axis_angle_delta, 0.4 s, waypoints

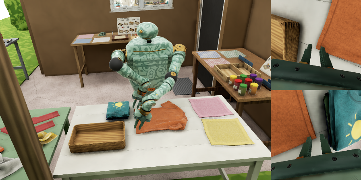R 305 -144 844, 0 -38 -92, -1 -92 38, 24. L 562 -150 847, 1 -39 -92, 0 92 -39, 24. Base. Camera 1664 -196 1736, -88 4 -48, 7 100 -5

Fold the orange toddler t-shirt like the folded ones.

right position: 0.0 0.1 2.3; rotation: 0.98 -0.18 -0.08 1.1
left position: 0.0 0.1 2.4; rotation: 0.92 0.39 -0.01 0.8
base: -0.1 0.0 0.0
